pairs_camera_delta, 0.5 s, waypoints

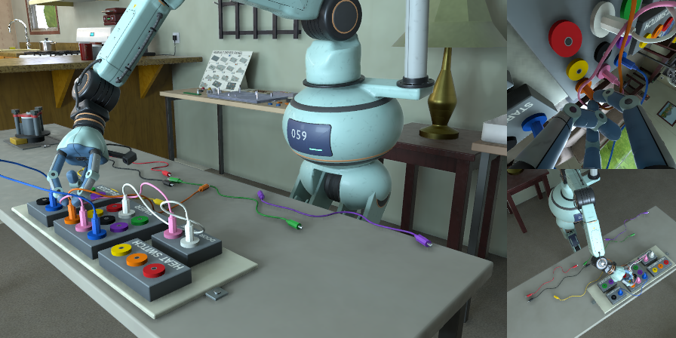R -333 59 830, 0 88 -48, -5 -48 -88, 18, tips 0 28 101, 8 7 146, -9 8 145. Base. Camera 1068, -1 -96 -28

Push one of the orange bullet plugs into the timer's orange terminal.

position x=-1 y=-3 z=-4 rotation rx=+0.3 ry=+0.0 rz=-0.1 grip=-17 thumb thumb_x=+0 thumb_y=+0 thumb_z=+0 index index_x=-15 index_y=-5 index_z=-8 middle middle_x=+13 middle_y=-6 middle_z=-8 | base forward=+0 left=+0 turn_left=+0.0
